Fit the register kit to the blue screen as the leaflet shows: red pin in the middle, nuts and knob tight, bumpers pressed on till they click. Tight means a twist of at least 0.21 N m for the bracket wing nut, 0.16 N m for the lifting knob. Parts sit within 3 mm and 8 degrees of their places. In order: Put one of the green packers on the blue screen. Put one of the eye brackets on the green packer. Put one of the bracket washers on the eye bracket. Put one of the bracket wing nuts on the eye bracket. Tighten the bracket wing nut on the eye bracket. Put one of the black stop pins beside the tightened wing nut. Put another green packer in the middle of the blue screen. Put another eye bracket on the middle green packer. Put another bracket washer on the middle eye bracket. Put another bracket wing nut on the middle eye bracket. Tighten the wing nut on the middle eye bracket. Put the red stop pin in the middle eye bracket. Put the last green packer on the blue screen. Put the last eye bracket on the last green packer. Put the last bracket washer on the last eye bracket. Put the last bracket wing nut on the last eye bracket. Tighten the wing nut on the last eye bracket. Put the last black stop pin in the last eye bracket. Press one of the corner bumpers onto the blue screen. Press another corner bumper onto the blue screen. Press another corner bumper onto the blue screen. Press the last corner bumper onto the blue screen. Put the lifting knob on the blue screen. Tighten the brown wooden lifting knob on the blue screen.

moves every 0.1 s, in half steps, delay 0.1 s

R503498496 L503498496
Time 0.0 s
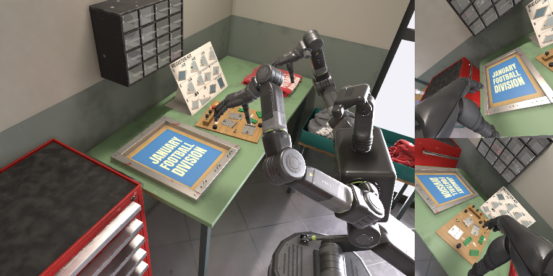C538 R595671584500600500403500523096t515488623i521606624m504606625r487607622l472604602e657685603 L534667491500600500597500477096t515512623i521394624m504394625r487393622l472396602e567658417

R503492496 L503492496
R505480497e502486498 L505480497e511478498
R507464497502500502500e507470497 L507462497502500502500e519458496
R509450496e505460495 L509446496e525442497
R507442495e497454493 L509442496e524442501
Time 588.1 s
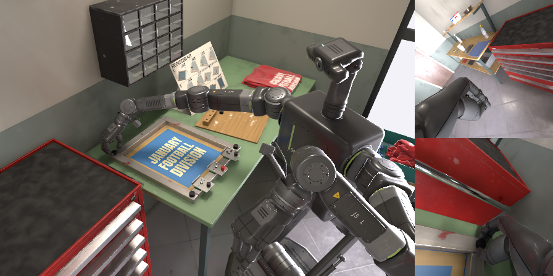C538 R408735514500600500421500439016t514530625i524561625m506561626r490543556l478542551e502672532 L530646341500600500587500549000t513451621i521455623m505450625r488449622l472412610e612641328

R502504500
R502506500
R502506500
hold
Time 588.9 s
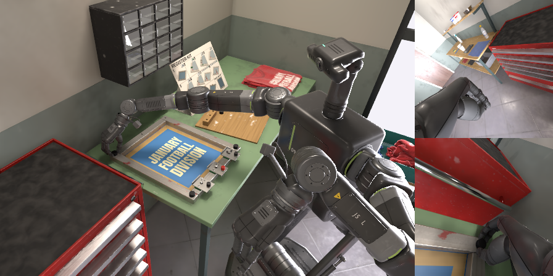C538 R408735514500600500421500439016t514530625i524561625m506561625r490543556l478542551e501673531 L530646341500600500587500549000t513451621i521455623m505450625r488449622l472412610e612641328

R502492502
hold
R502492500t501514496
hold
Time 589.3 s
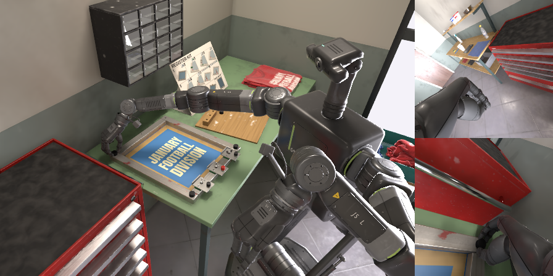C538 R408735514500600500421500439016t514530625i524561625m506561626r490543556l478542551e502672532 L530646341500600500587500549000t513451621i521455623m505450625r488449622l472412610e612641328

hold
Rt501510497i499495498m500495497
Rt500503499i500498499m500498499
Rt500499500i500501500m500501500
Rt500499500i500502500
R502494500t500499500i500503500m500502500
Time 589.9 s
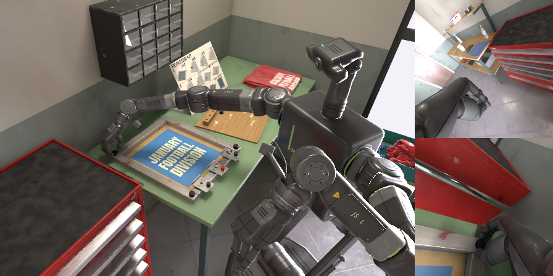C538 R408735514500600500421500439018t514529625i524561625m506562625r490543556l478542551e502672532 L530646341500600500587500549000t513451621i521455623m505450625r488449622l472412610e612641328

Rt500498500i500503500m500503500
Rt500495500i500506500m500507500r500499501l500499501
Rt501496500r500500503
Rr500499504l500499504
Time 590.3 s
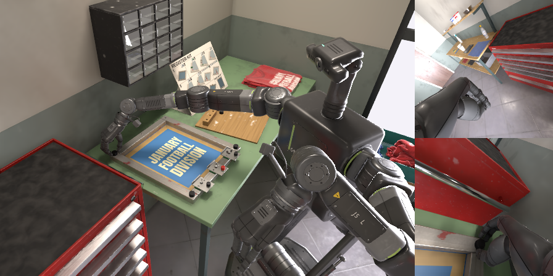C538 R408735514500600500421500439024t514526625i524566625m506565626r490543556l478542551e502672532 L530646341500600500587500549000t513451621i521455623m505450625r488449622l472412610e612641328

Rr500499503l500499503
Rt501500500r500497504l501499506
R504494499r500498504
R504490499l501499504
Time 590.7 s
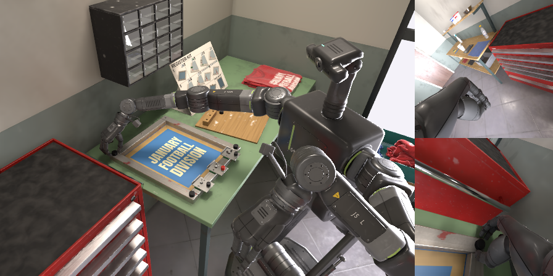C538 R408735514500600500421500439030t515524625i524569625m506569626r490541561l478540555e502672532 L530646341500600500587500549000t513451621i521455623m505450625r488449622l472412610e612641328

R502484500r500500502l500500502
R502480500r500500502
R502478500r500500502l500500501
R505478497
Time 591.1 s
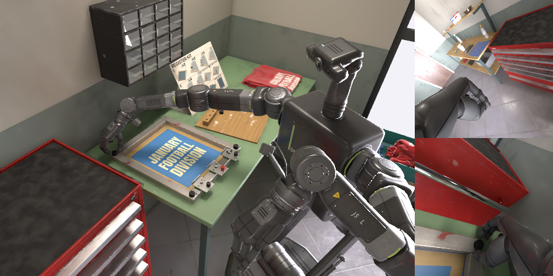C538 R408733514500600500421500439031t515524625i524569625m506569626r490540564l478539559e502671533 L530646341500600500587500549000t513451621i521455623m505450625r488449622l472412610e612641328

R516482489
R532490482
R543496478e529486561
R545498476
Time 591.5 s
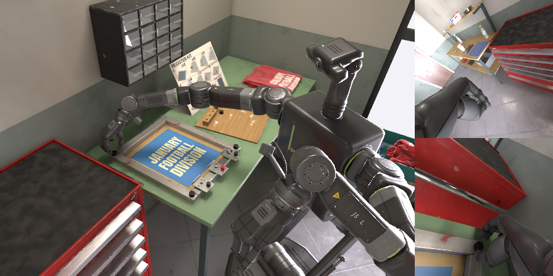C538 R411730513500600500421500439031t515524625i524569625m506569626r490540566l479539560e504670539 L530646341500600500587500549000t513451621i521455623m505450625r488449622l472412610e612641328

R544496474
R541498475
R530496483500498500500
hold
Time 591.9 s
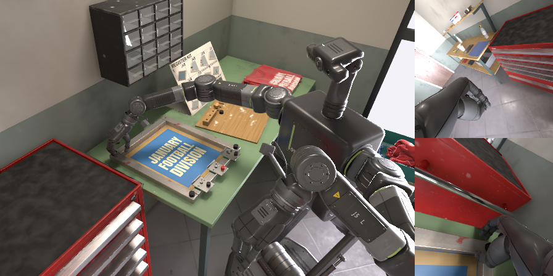C538 R419730508500600500421500439031t515524625i524569625m506569626r490540566l479539560e509667548 L530646341500600500587500549000t513451621i521455623m505450625r488449622l472412610e612641328

hold
hold
R517490516500498500500t500499500i500502501m500501500
R538484534500494500500
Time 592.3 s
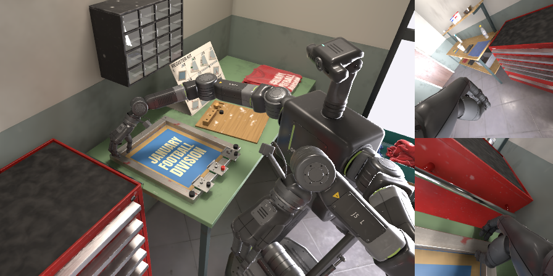C538 R420730508500600500421500438031t515524625i524569625m506569626r490540566l479539560e510667549 L530646341500600500587500549000t513451621i521455623m505450625r488449622l472412610e612641328

R565484562500490500500
R586490580500486500500
R600494595500482500500
R607496600498480500500
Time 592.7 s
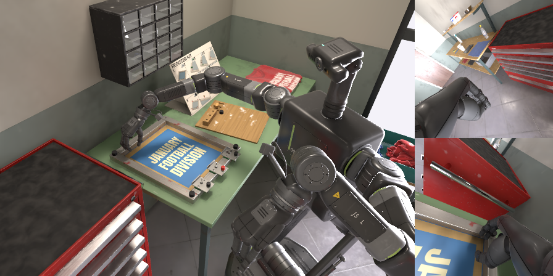C538 R433728520500600500426500433033t515523625i524571626m506570626r490540566l479539560e519664560 L530646341500600500587500549000t513451621i521455623m505450625r488449622l472412610e612641328

R608496603498480500500
R608498603500480498500
R608498603500480498500e585452547
R608498603500480498500e584460539
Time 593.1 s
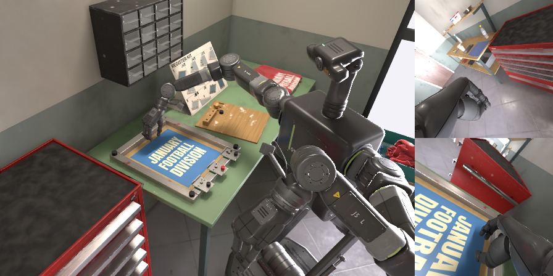C538 R453728539500600500435500424033t515523625i524571626m506570626r490540566l479539560e535654574 L530646342500600500587500549000t513451621i521455623m505450625r488449622l472412610e612641328

R608498603498480500500
R610498605498480500500
R608496603498480500500
R608498603500482498500
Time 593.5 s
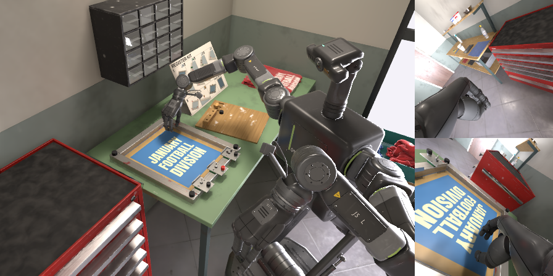C538 R474728559499600500446499416033t515523625i524571626m506570626r490540566l479539560e551647581 L531646342500600500587500549000t513451621i521455623m505450625r488449622l472412610e612641328

R606498602500482498500e572504516
R606498602500480498500e573518514
R606498602500480498500e571530512
R607500600500480498500
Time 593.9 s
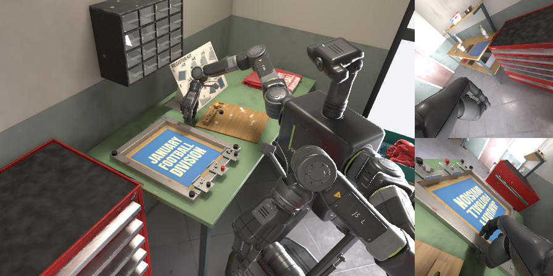C538 R494728579499600499457499410033t515523625i524571626m506570626r490540566l479539560e566647584 L531646342500600500587500549000t513451621i521455623m505450625r488449622l472412610e612641328

R606500602500482498500
R606498602500482498500
R603496599502482498500
R596496592502482498500e518526501
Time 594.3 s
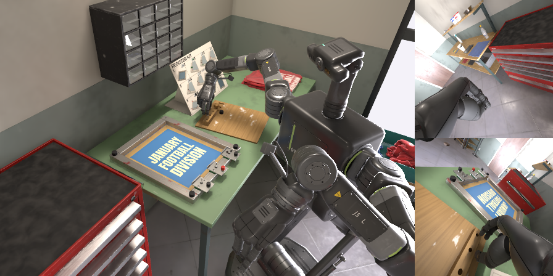C538 R515728599500600499468499405033t515523625i524571626m506570626r490540566l479539560e577650585 L531646342500600500587500549000t513451621i521455623m505450625r488449622l472412610e612641328

R582498579502484498500
R565500564500488498500
R545506543500490498500
R526512525
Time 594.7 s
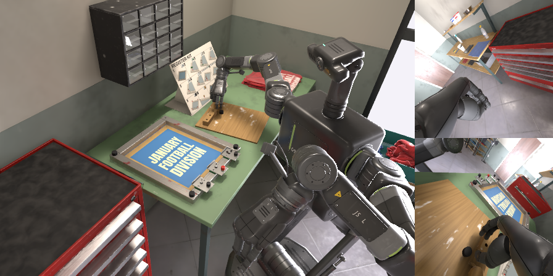C538 R530728613500600499477499403033t515523625i524571626m506570626r490540566l479539560e579655585 L531646342500600500587500549000t513451621i521455623m505450625r488449622l472412610e612641328

R510510510
R504504503
hold
hold
hold
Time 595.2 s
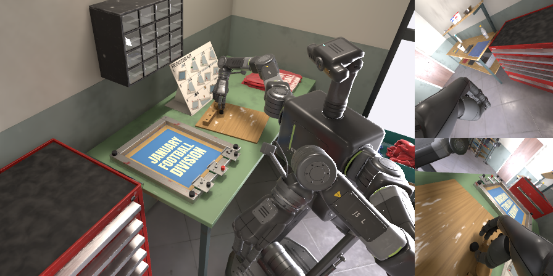C538 R532730616500600499479499402033t515523625i524571626m506570626r490540566l479539560e578657585 L531646342500600500587500549000t513451621i521455623m505450625r488449622l472412610e612641328

hold
R497498495
hold
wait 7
R496516497
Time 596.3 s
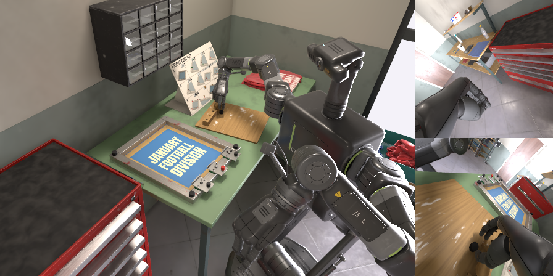C538 R532730616500600499479500402033t515523625i524571626m506570626r490540566l479539560e578657585 L531646342500600500587500549000t513451621i521455623m505450625r488449622l472412610e612641328

R496536497
R496544497
R498534498
R498524498
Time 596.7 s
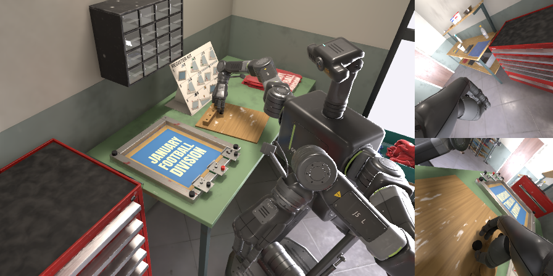C538 R532737616500600499479499402033t515523625i524571626m506570626r490540566l479539560e576661585 L531646342500600500587500549000t513451621i521455623m505450625r488449622l472412610e612641328

R500516498e500520498
R500510498e502516498
R500504498e502510498
R498500498e500502500
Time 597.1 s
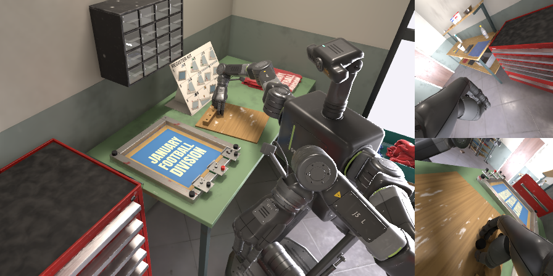C538 R532740616500600500479500402033t515523625i524571626m506570626r490540566l479539560e575665584 L531646342500600500587500549000t513451621i521455623m505450625r488449622l472412610e612642328

Re500502500
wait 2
Rt500506500i500493500m500494500
hold
Rt500507500i500492500m500494500
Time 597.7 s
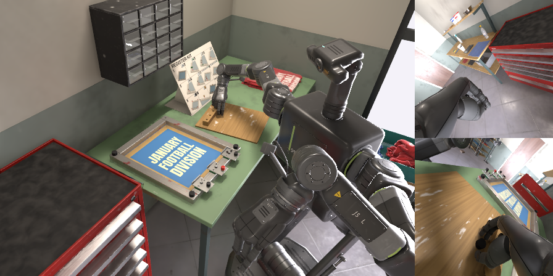C538 R532740616500600500479500402032t515523625i524570626m506569626r490540566l479539560e575665584 L531646342500600500587500549000t513451621i521455623m505450625r488449622l472412610e612642328

Rt500507499i500492499m500494499
Rt500507499i500493499m500494499
Rt500507500i500493500m500495500
Rt500503499i499498499m501500500
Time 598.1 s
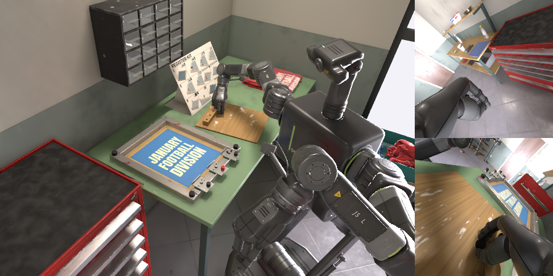C538 R532740616500600500479500402019t515528625i524561626m506561625r490540566l479539560e575665584 L531646342500600500587500549000t513451621i521455623m505450625r488449622l472412610e612642328

R498496498t500508498i499497499m500499499r500500499l500500499
R498474498t501513496i498495498m500496498r500500497l501500497
R495448495t502515495i498493497m500494497
R472432484502508500500t502513496m500494497r500500497
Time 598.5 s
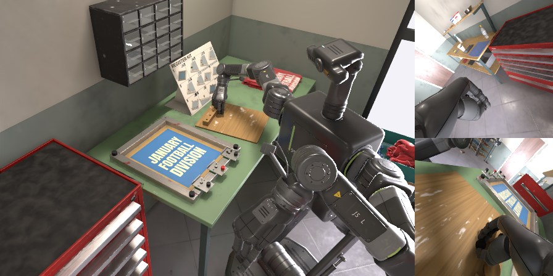C538 R531739616500600500479500402017t515529625i524561626m506562625r490540565l479539559e575664584 L531646342500600500587500549000t513451621i521455623m505450625r488449622l472412610e612642328

R440434472502520500500t502514496i499491497m500492497r500500497l501500497
R401458456500532500500m499493498
R372482447500542500500r500500497e471494501
R353496439500546500500r500501497l500500498e455496499
